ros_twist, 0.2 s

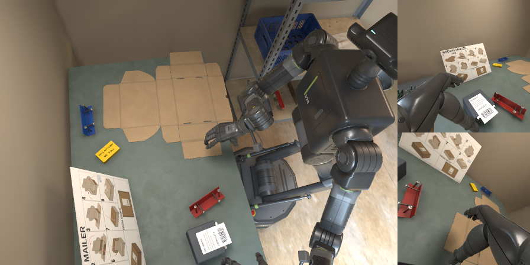R 364 52 944, 0 0 -100, 100 0 0, 96, tips 15 -12 123, 21 106 124, 4 106 125, -13 107 122, -28 104 102. L 359 473 1030, 23 -54 -81, -97 -10 -21, 96, tips 15 12 123, 21 -106 124, 4 -106 125, -13 -107 122, -28 -104 102. Base. Camera 580 514 1960, -11 -45 -88, -99 6 9

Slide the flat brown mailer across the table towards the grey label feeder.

right_twist: {linear: {x: 0.002, y: 0.000, z: -0.001}, angular: {x: 0.00, y: 0.00, z: 0.00}}
right_gripper: {position: 0.096}
right_thumb: {thumb_x: 0.000, thumb_y: 0.000, thumb_z: 0.000}
right_index: {index_x: 0.000, index_y: 0.000, index_z: 0.000}
right_middle: {middle_x: 0.000, middle_y: 0.000, middle_z: 0.000}
right_ring: {ring_x: 0.000, ring_y: 0.000, ring_z: 0.000}
right_little: {little_x: 0.000, little_y: 0.000, little_z: 0.000}
left_twist: {linear: {x: 0.229, y: -0.200, z: 0.096}, angular: {x: -0.46, y: -0.06, z: -0.24}}
left_gripper: {position: 0.096}
left_thumb: {thumb_x: 0.000, thumb_y: 0.000, thumb_z: 0.000}
left_index: {index_x: 0.000, index_y: 0.000, index_z: 0.000}
left_middle: {middle_x: 0.000, middle_y: 0.000, middle_z: 0.000}
left_ring: {ring_x: 0.000, ring_y: 0.000, ring_z: 0.000}
left_little: {little_x: 0.000, little_y: 0.000, little_z: 0.000}
cmd_vel: {linear: {x: 0.000, y: 0.000}, angular: {z: 0.00}}
